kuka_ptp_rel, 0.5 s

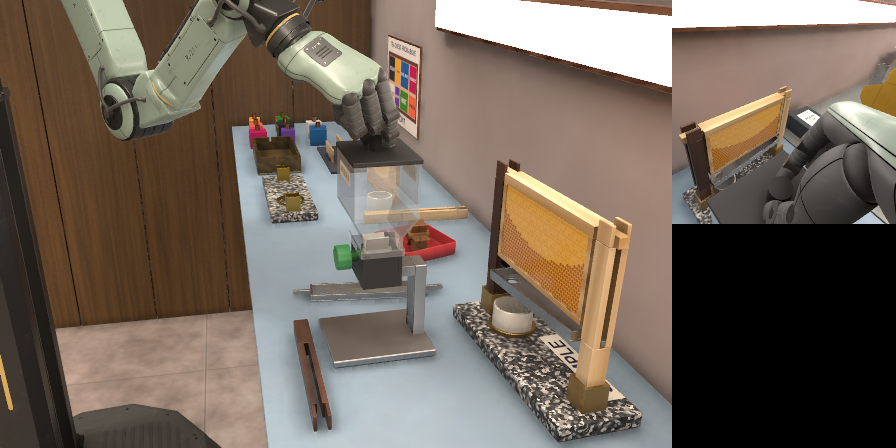R joints 56 22 108 14 -87 24, 506 -461 1131, 41 16 -90, 41 -91 3, 9, tips 20 38 148, 21 77 150, 8 54 75, -14 52 67. Torso joints 779. Camera 220 -1284 1348, 25 89 -37, 96 -27 -1

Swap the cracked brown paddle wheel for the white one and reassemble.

PTP_REL {A1 0.35, A2 0.63, A3 -0.86, A4 0.63, A5 -1.22, A6 0.40}
GRIP(0.0)
